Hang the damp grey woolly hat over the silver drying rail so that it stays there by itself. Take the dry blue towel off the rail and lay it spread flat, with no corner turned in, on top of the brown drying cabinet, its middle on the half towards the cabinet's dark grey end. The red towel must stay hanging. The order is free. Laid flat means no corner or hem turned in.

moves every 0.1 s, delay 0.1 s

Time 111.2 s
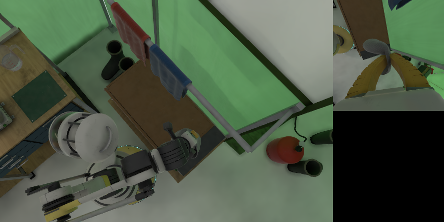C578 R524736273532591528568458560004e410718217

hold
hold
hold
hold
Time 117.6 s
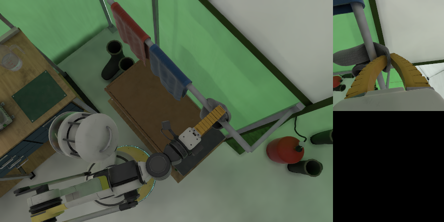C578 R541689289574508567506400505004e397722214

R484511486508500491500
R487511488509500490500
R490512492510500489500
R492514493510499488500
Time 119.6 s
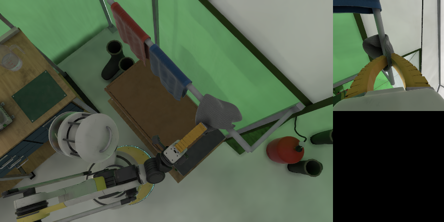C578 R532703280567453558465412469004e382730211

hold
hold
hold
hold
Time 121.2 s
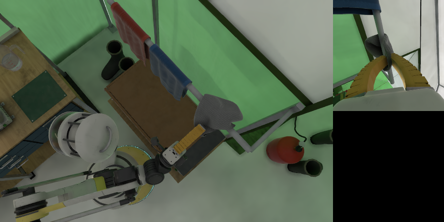C578 R530703279566452558464412468004e381731211

R496501496
R497500497
hold
hold
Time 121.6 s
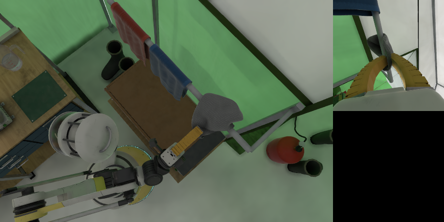C578 R529704277565450557463413467004e379732211

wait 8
R500499500
R500498501
R501497501499500501500
R501496501
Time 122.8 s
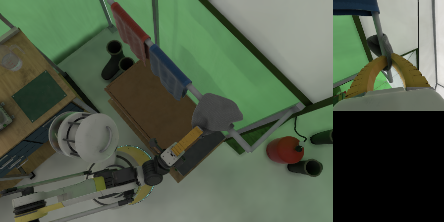C578 R529703278565450557463413467004e379732211

R501496501498500502500
R501497501
hold
hold
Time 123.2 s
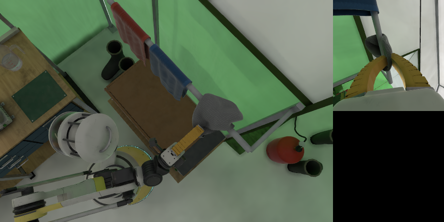C578 R529702278566453559465412469004e379732211

hold
hold
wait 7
R500499500
R500496500e500496500
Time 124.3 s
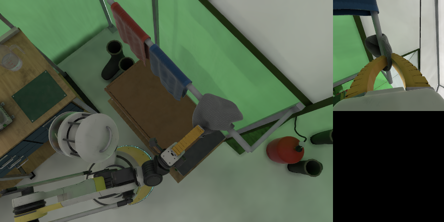C578 R529702278566453558465412469004e379732211

R500491500e500491500
R500487500e500486500
R500484500e500483500
R500480500e500480500
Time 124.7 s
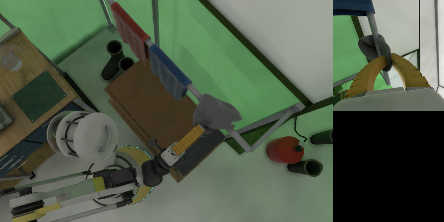C578 R529698278566453558465412469004e379729211

R500476500e500479500
R500472500e500478500
R500474500e500478500
R500477500e500478500
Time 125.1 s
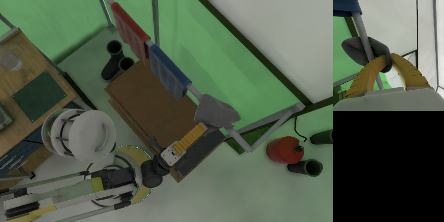C578 R530687278566453559465412469004e379721211

R499480500e500479500
R499478500e500478500
R500477500e500477500
R500478499e500478501
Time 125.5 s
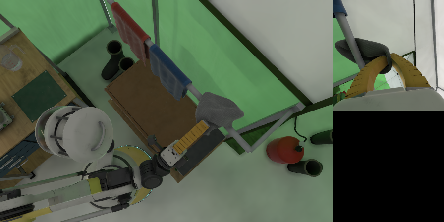C578 R529678278566453559465412469004e379712211

R500478500e500477501
R499478500e500478500
R500478500e500478500
R500479500e500478501
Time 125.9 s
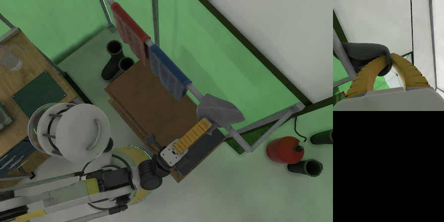C578 R529669278566453559465412469004e379702211

R500478500e500477501
R500477500e500477500
R500478500e500478500
R500477500e500478500
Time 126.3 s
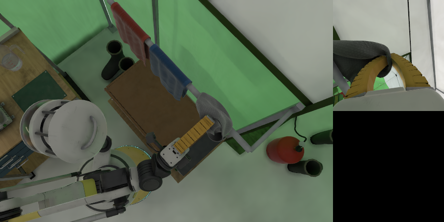C578 R529660278566453559465412469004e379693211

R500479500e500478500
R500478500e500478501
R500477500e500478501
R500477500e500478500
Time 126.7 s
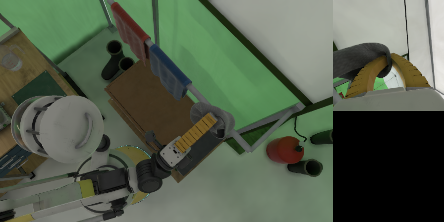C578 R529651278566453559465412469004e379684211

R500479500e500478500
R500478500e500477500
R500478500e500477501
R500479500e500478501
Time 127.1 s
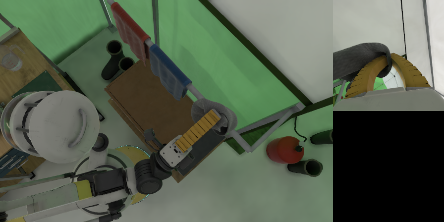C578 R529641278566453559465412469004e379675211

R500478500e500478500
R500479500e500479500
R500478500e500478500
R500481500e500478500
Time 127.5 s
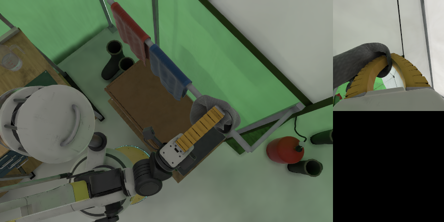C578 R529633278566453559465412469004e379666211

R500484500e500478501
R500489500e500484500
R500493500e500492500
hold
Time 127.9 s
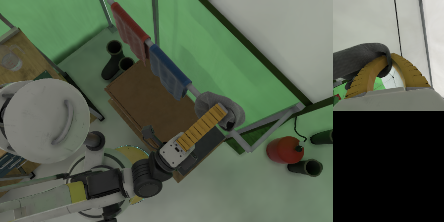C578 R529627278566453559465412469004e379658211

R500499500
hold
hold
hold
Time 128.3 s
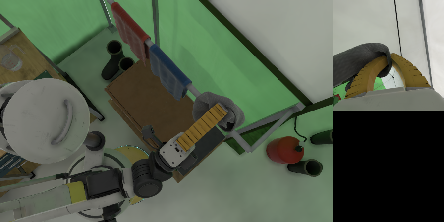C578 R529627278566453559465412469004e379657211

hold
hold
hold
hold
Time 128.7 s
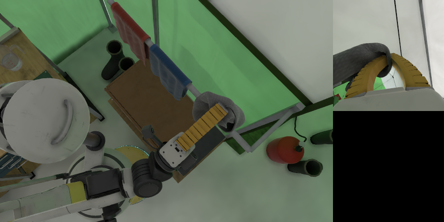C578 R529627278566453559465412469004e379657211

hold
hold
hold
hold
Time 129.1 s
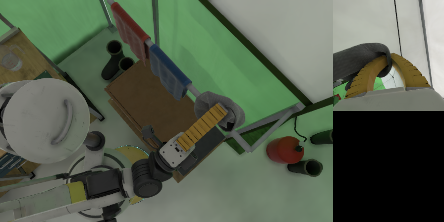C578 R529627278566453559465412469004e379657211

hold
hold
hold
hold
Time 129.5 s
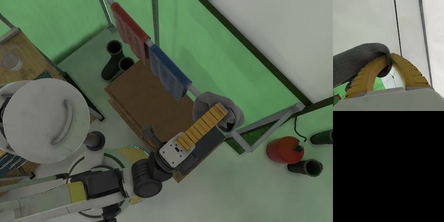C578 R529627278566453559465412469004e379657211

hold
hold
hold
hold
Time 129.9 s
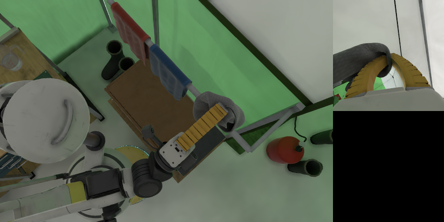C578 R529627278566453559465412469004e379657211

hold
hold
hold
hold
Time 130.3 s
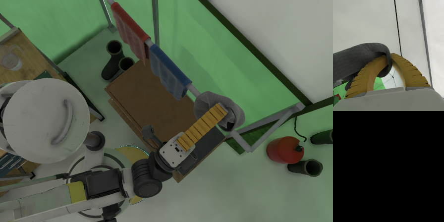C578 R529627278566453559465412469004e379657211

hold
hold
hold
hold
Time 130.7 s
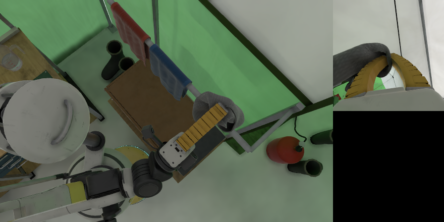C578 R529627278566453559465412469004e379657211

hold
hold
hold
hold
